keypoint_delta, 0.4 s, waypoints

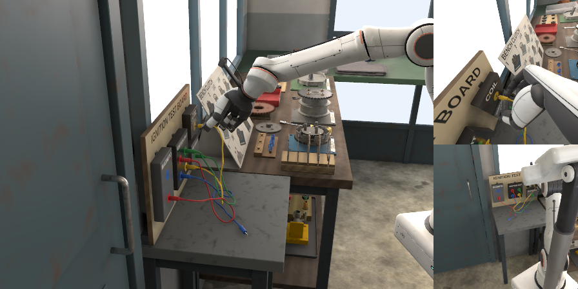R -47 542 1325, -67 73 -13, 7 24 97, 0, tips 24 51 154, 26 79 157, 9 63 94, -15 59 84, -31 58 76. Base. Camera 724, 0 41 91, 100 1 0

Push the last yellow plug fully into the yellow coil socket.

R497500500499499496500501505t502509497i501491496m500501496r500501496l500501497 B500500500
